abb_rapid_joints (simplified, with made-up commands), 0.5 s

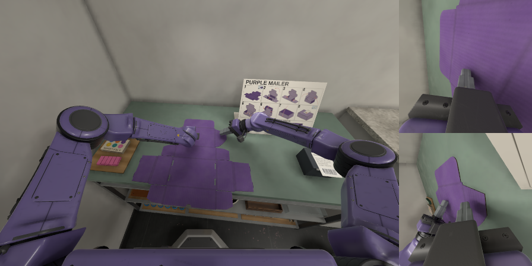R joints 90 42 66 77 -23 -41 19, 633 -130 885, 27 71 -65, -5 -66 -75, 0. L joints 106 12 47 90 -117 -51 26, 634 42 866, 70 -6 -72, -71 7 -70, 0. Torso joints 742. Base. Head 0 49. Camera 126 0 1455, 66 0 -75, 0 -100 0
T_ROB_R: MoveAbsJ [90.2,42.3,66.5,76.6,-22.7,-41.0,19.5], v10, fine, tool0;
T_ROB_R: g_MoveTo 0.0;
T_ROB_L: MoveAbsJ [105.5,12.4,46.8,90.2,-117.3,-51.4,25.8], v10, fine, tool0;
T_ROB_L: g_MoveTo 0.0;
Set_torso [741.5];
Set_base [0.0,0.0,0.0];
Set_head [0.0,48.7];

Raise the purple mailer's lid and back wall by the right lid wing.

T_ROB_R: MoveAbsJ [90.1,42.3,66.5,76.6,-22.7,-41.0,19.4], v10, fine, tool0;
T_ROB_L: MoveAbsJ [112.6,17.4,48.1,107.0,-115.3,-60.2,33.5], v150, fine, tool0;
